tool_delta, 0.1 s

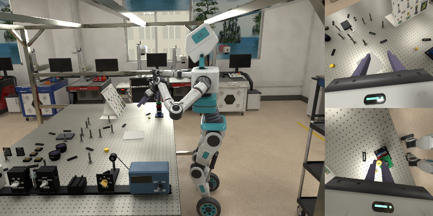R -68 575 2170, 0 100 0, 80 0 -60, 19. L -178 508 1770, -60 74 29, 43 0 90, 65. Base. Camera 741, -1 29 96, 100 2 0

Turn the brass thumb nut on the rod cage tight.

R500499499500500498481 B500500500
